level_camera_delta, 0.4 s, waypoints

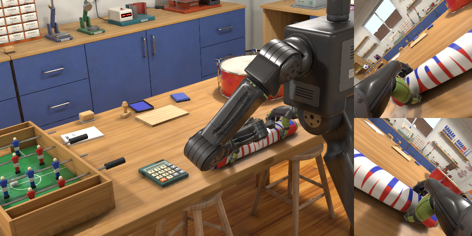R 330 817 1767, -21 94 26, -58 -33 74, 55, tips 15 9 125, 21 79 125, 4 80 125, -13 80 122, -27 78 109. L 119 821 1602, -23 94 26, 59 34 -73, 55, tips 15 -11 125, 21 -81 125, 4 -82 125, -13 -82 122, -28 -81 109. Base. Camera 851, -2 39 92, 100 6 0

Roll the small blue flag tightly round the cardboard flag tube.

R501502500500500500485t500513499i500494499m500495499r500497500l500498500 L499502499500500499485t501487499i500506500m500504499r500503500l500502500 B500500500
